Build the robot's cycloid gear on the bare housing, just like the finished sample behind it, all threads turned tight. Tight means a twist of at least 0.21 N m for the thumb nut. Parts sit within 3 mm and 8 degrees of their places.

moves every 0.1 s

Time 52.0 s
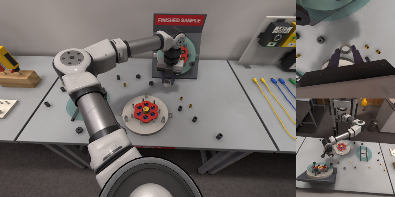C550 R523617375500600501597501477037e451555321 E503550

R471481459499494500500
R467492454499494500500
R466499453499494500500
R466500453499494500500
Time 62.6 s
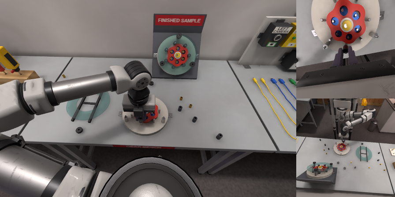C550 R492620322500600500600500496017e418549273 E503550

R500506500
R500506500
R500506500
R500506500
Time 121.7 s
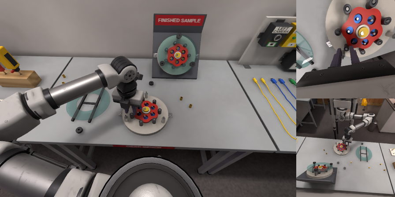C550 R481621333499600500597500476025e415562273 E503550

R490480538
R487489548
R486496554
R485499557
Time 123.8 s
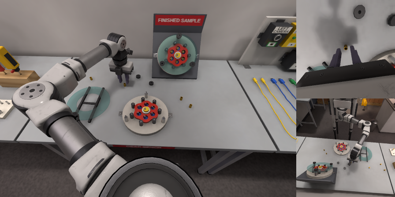C550 R466630387500600500597500476029e430569305 E503550

R500510499
R500506500
hold
R500501500
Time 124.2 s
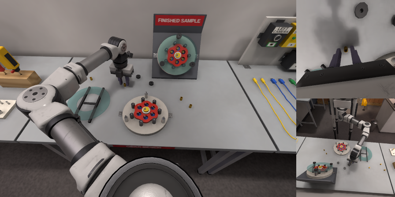C550 R466633387500600500597500476029e430571305 E503550

hold
R500500500500500500471
R500500500
hold
hold
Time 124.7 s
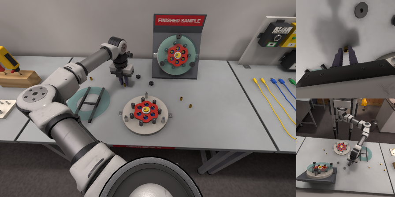C550 R466633387500600500597500476013e430571305 E503550

hold
hold
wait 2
R500490500
R500479499
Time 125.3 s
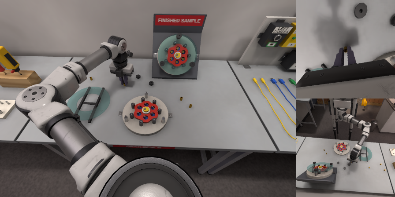C550 R466631387500600500597500476012e430571305 E503550

R502467497
R506461492
R516462480
R525469468
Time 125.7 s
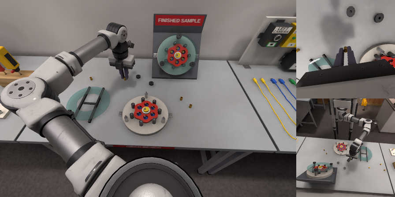C550 R470616382499600501597501476012e429563303 E503550

R531482458
R534492454
R536499452
R536501452
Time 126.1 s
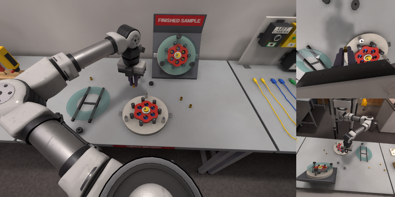C550 R484613363499600501597501475012e426559296 E503550

R534504455
R530508460
R523514470
R515518480
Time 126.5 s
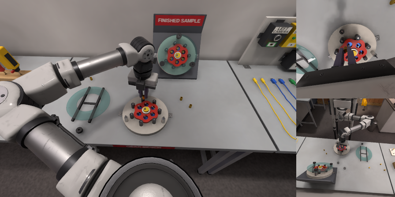C550 R495617349499600500597501476012e424558294 E503550

R508516490
R503511496
R501505499
hold
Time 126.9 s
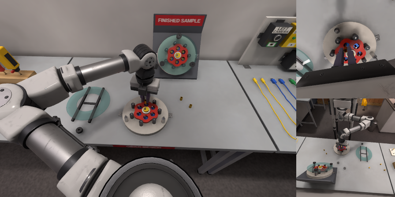C550 R497621347500600500597500476012e424560294 E503550

R500500500
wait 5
R500501501
R500503501
R501505501
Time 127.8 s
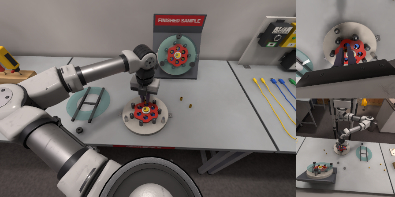C550 R496621347500600500597500476012e424560294 E503550

R501506500
R500507500
R500507500
R500506500
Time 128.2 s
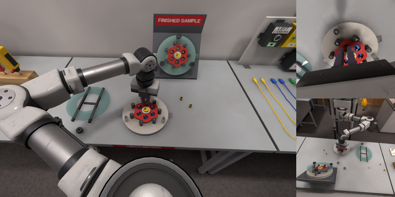C550 R497624347500600500597500476012e424561294 E503550

R500505500
R500506500
R500506500
R500505500
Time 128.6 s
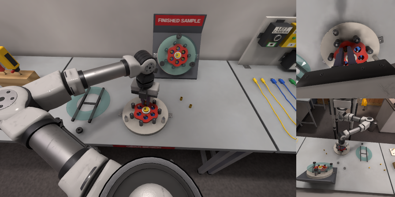C550 R497626347500600500597500476012e424562294 E503550

hold
R500501500
hold
hold
R500500500500500500510
R500500500500500500508
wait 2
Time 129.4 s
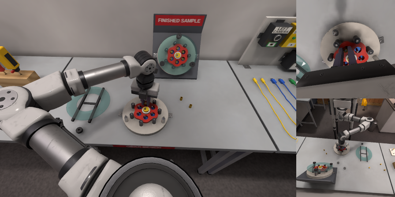C550 R497627347500600500597500476021e424563295 E503550

hold
hold
R500497500
R502489501
R507481502
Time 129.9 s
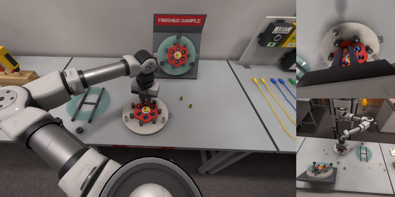C550 R497625347500600500597500476020e424562295 E503550

R516476505
R527478509500500500509e517493523
R538485512e525494532
R546492514
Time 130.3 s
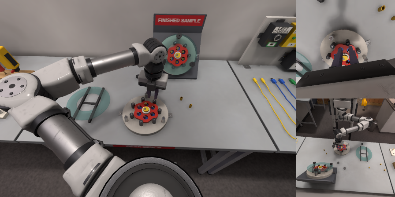C550 R507616351500600500597500476025e431558303 E503550

R549497515
R548500515
R548501516
R547503515
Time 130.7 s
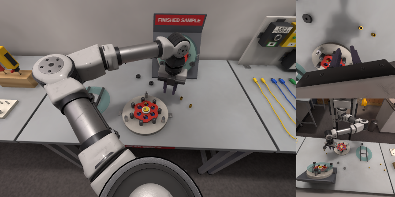C550 R526616357499600500597501476029e446556318 E503550

R544510514
R535517511
R523521507
R512520504
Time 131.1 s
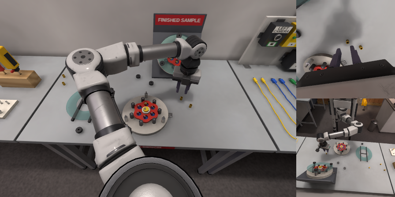C550 R541621361499600500597501476029e459558327 E503550

R505515502
R501509501
R500503500
hold
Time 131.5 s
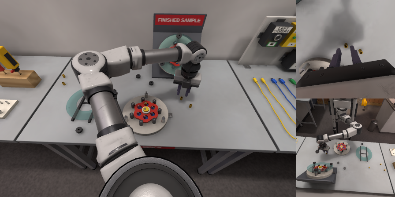C550 R542626362500600500597500476029e460561328 E503550

hold
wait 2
R500506500
R501512500
R501516500
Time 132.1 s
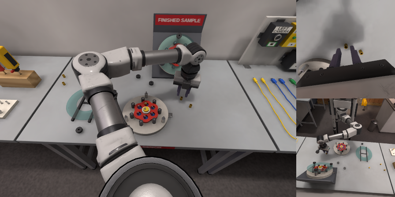C550 R542628362500600500597500476029e460562328 E503550

R500515500
R500510500
R500506500
hold
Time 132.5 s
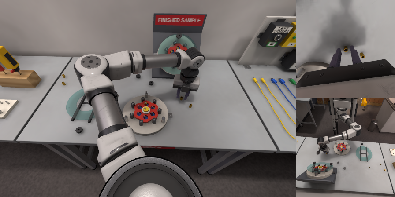C550 R542632362500600500597500476029e460564328 E503550

hold
hold
R500500500500500500471
hold
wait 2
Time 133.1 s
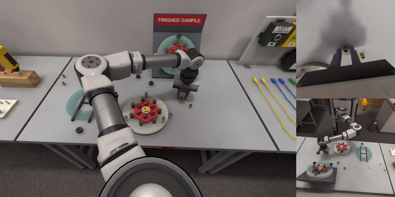C550 R542633362500600500597500476020e460564328 E503550

hold
hold
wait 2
R500491500
R500481500
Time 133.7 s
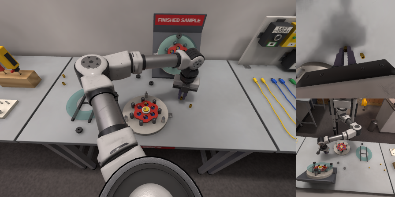C550 R542632362500600500597500476012e460563328 E503550

R497469498
R493463495e492485493
R482462488
R471468480
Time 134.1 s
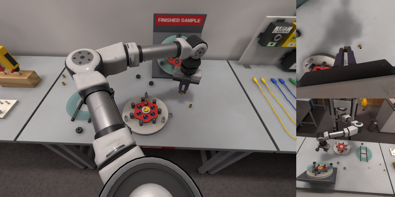C550 R539618360500600501597500476012e456557325 E503550

R461480473
R457491469499500500500
R455498468
R454500468
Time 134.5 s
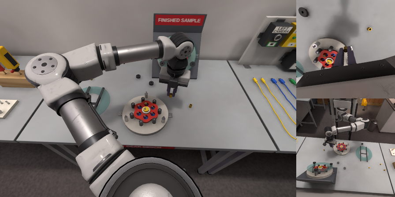C550 R523612348500600501597500476012e440554312 E503550

R454501468
R455501468
R457505470
R461509474e472511456
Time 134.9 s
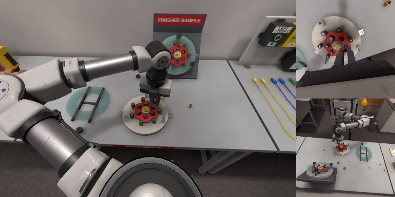C550 R505613335500600500597500476012e425556293 E503550

R471515480e480514467
R482518487
R491515494
R497510498
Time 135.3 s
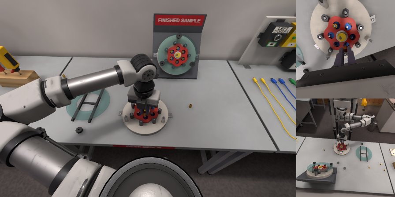C550 R496619329500600500597500476012e419561283 E503550

hold
hold
hold
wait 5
R500501501
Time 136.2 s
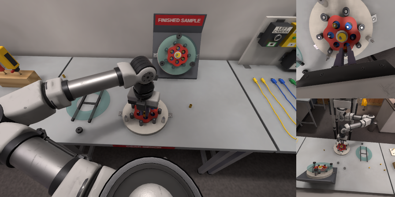C550 R496620329500600500597500476012e419561283 E503550

R501503501
R501505501
R500506500
R500506500
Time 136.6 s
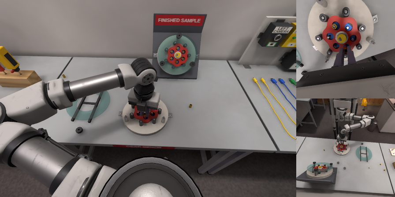C550 R496622329500600500597500476012e419562284 E503550

R500506500
R500506500
R500506500
R500506500
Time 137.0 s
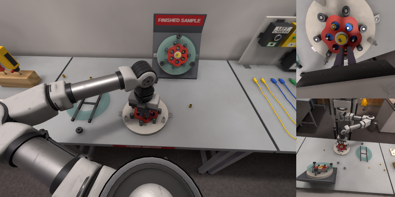C550 R496625329500600500597500476012e419563284 E503550

R500506500
R500505500
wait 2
R500501500500500500510
R500501500500500500508
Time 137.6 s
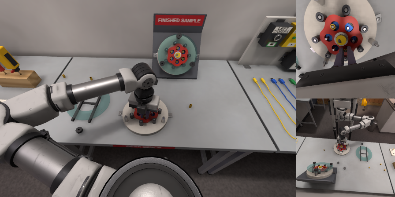C550 R496626329500600500597500476012e419564284 E503550

hold
hold
hold
hold
R500499500
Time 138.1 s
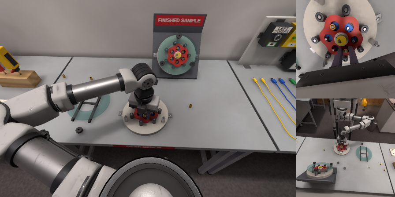C550 R496627329500600500597500476020e419564284 E503550

R501492500
R504484501
R512478504
R521476508500501500509
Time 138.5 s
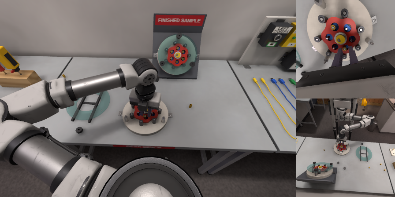C550 R498621330500600500597500476020e420561286 E503550

R533481512500503500500
R543489516500505500500
R548496517500507500500
R549499517500507500500e537499547
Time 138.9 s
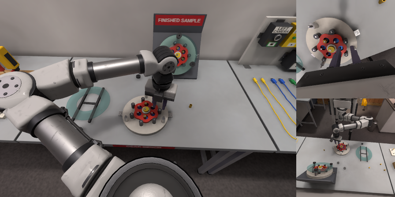C550 R511616335500600500596500471029e431556302 E503550

R549500517500507500500
R549500518500508500500
R548500518500508499500
R548501517501507499500
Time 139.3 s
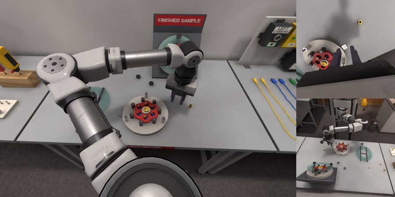C550 R533616343499600499591500459029e447556319 E503550

R545506516501507499500
R541513515501507500500
R530519511500507500500
R518522506500507500500
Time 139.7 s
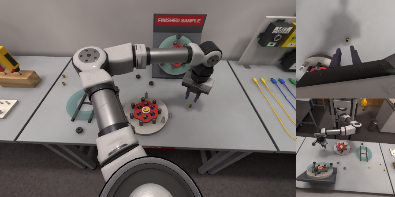C550 R550620349499600500587500451029e463558329 E503550

R507518503500505499500
R503512501
R500506501
hold
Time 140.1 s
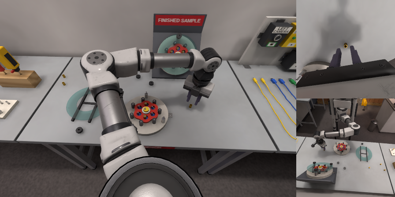C550 R552626350500600500585500447029e465562330 E503550

hold
hold
hold
R500506500
R500513500
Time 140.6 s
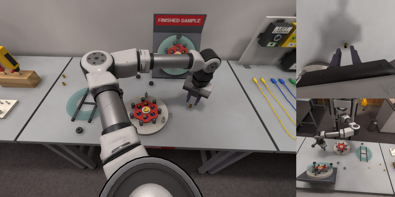C550 R552628350500600500585500447029e464562330 E503550

R501516500
R501515500
R500510500
R500506500
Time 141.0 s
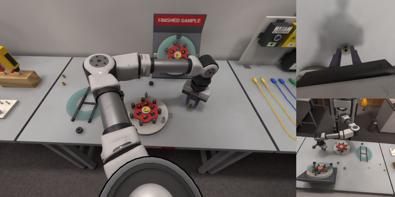C550 R552633350500600500585500447029e465565331 E503550

hold
R500501500
hold
R500500500500500500471
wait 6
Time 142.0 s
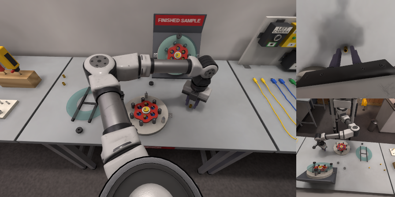C550 R552633350500600500585500447027e465565331 E503550

hold
hold
hold
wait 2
R500491500
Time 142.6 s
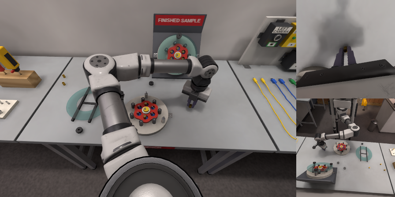C550 R552633350500600500585500447012e465565331 E503550

R499481500
R497470499
R493464498e493485494
R481462496e484486489
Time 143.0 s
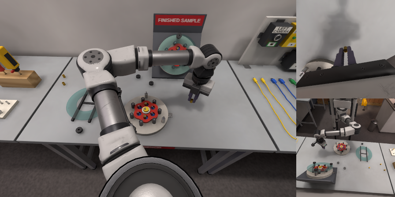C550 R550620350500600500585500447012e463560329 E503550

R468467492
R456478489
R451490487
R448498488
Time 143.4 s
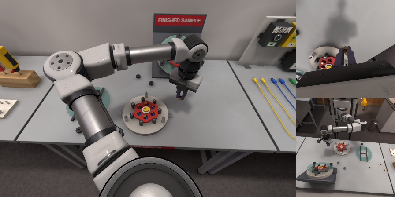C550 R532612345500600500585500447012e449556320 E503550

R448500487
R447500487
R447500487
R447500488
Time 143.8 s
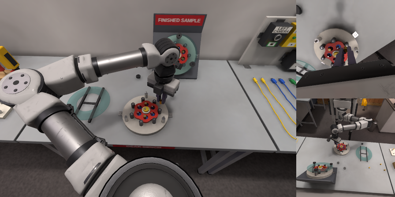C550 R511612339501600500585500447012e431558304 E503550

R448501488
R451505488500500501500
R457509489
R468514492
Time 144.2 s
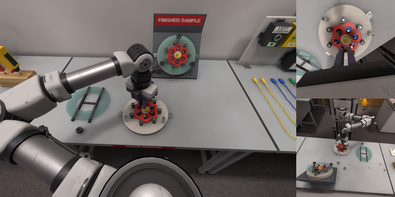C550 R492615335500600500585500447012e419561285 E503550

R479517495e489515480
R490515498
R496510499
hold
